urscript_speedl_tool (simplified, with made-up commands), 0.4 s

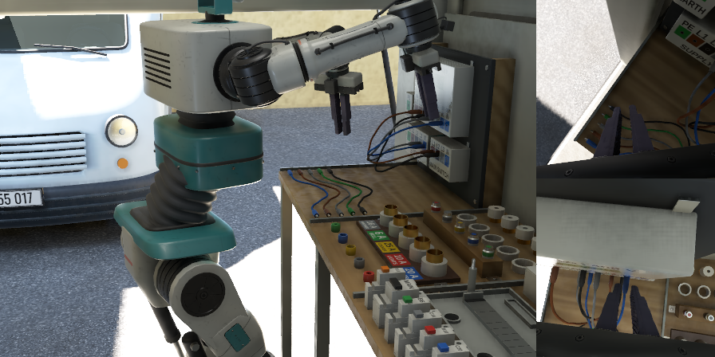R 399 322 1601, 27 96 12, 14 8 -99, 18. L 205 409 1803, 13 98 17, 79 0 -62, 15. Base. Camera 540, 0 29 96, 100 1 0

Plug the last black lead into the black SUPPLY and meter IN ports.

right: speedl(in_tool([-0.150, 0.071, -0.026, -0.31, 0.06, 0.83]), a=5)
right: rq_move(219)
left: speedl(in_tool([-0.020, -0.038, 0.057, 0.16, 0.04, -0.88]), a=5)
left: rq_move(219)
set_base([0.000, 0.000, 0.000])
